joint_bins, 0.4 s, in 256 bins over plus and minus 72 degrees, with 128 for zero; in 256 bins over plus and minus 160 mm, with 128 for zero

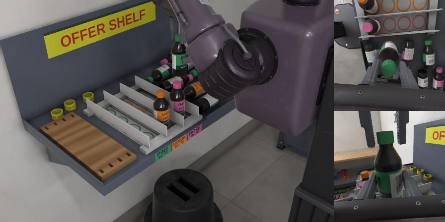R joints 83 66 -121 112 24 32 -109, 473 -67 185, 26 97 -1, 97 -26 0, 48. L joints 132 -4 -117 81 -68 46 74, 476 -60 257, 0 0 -100, 98 -18 0, 38. Torso joints 770. Base. Camera -314 784 743, 59 -58 -56, -71 -70 -2

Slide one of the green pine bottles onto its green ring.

128 128 128 128 128 128 128 97 128 128 128 128 128 128 128 47 128 128 128 128
